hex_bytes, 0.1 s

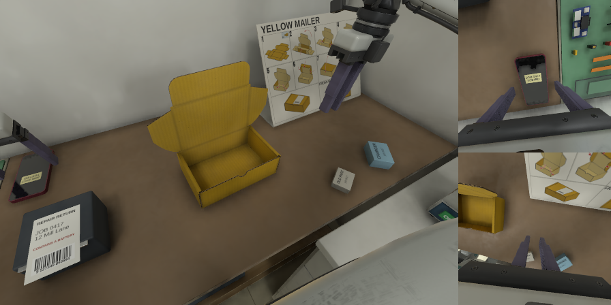R 255 297 441, -12 99 -6, 87 14 48, 25. L -517 406 331, -10 97 23, -91 0 -41, 107. Base. Camera 439, 0 73 68, 100 0 0

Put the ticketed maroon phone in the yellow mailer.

800800800800800800CD08068048338008008002A8800800800
